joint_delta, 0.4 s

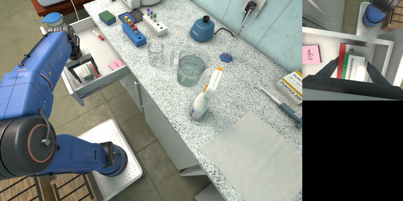R joints -67 -10 118 0 72 -23, 434 316 789, 0 -1 -100, -100 -1 0, 99. Camera 466 -330 1490, 23 40 -89, 84 -54 -2

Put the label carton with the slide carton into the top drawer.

R495497504500499505497
